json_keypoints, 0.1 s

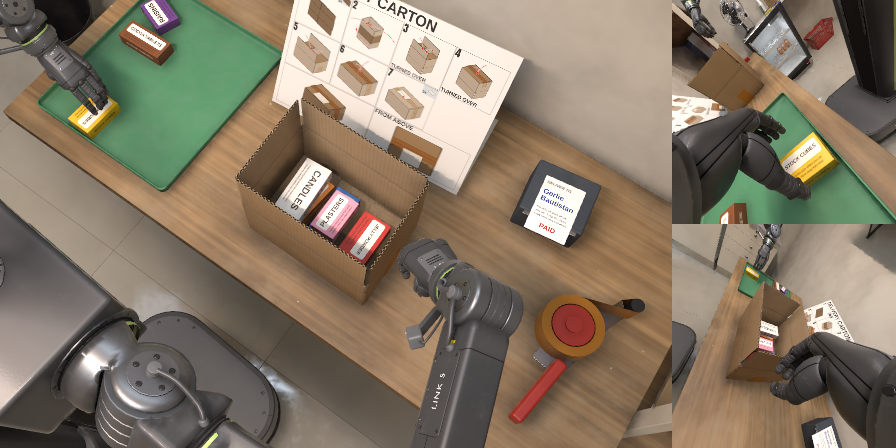R 415 -345 273, 0 0 -100, 42 91 0, 12, tips 13 27 104, 18 52 105, 3 52 105, -10 52 102, -23 54 92. L 364 388 81, 0 0 -100, -2 100 0, 73, tips 12 3 105, 18 -82 105, 3 -82 106, -10 -83 102, -23 -80 90. Base. Camera 137 -428 1182, 28 23 -93, 63 -78 0
{"right": {"points": [414.9, -345.8, 393.0, 407.9, -359.7, 272.9, 421.5, -330.7, 273.0], "thumb": [12.5, 27.1, 104.4], "index": [17.7, 51.8, 105.4], "middle": [3.3, 51.7, 105.0], "ring": [-10.3, 52.2, 102.3], "little": [-23.1, 53.8, 91.8]}, "left": {"points": [363.7, 388.2, 201.5, 363.3, 434.2, 81.3, 364.8, 341.1, 81.7], "thumb": [12.3, 3.5, 104.7], "index": [17.6, -82.3, 105.5], "middle": [3.4, -82.2, 105.6], "ring": [-10.3, -82.8, 102.2], "little": [-22.6, -79.9, 89.8]}, "base": [0.0, 0.0, 0.000]}

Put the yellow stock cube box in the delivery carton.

{"right": {"points": [414.6, -345.7, 393.1, 407.7, -359.7, 273.1, 421.3, -330.7, 273.2], "thumb": [13.0, 26.7, 104.4], "index": [18.0, 52.2, 105.9], "little": [-23.0, 53.8, 91.8]}, "left": {"points": [363.7, 386.0, 178.0, 363.2, 432.1, 57.9, 364.7, 339.2, 58.1], "thumb": [12.4, 3.4, 104.7], "index": [17.6, -82.4, 105.5], "middle": [3.4, -82.4, 105.6], "ring": [-10.2, -83.0, 102.2], "little": [-23.3, -82.6, 88.2]}, "base": [0.0, -0.1, 0.000]}
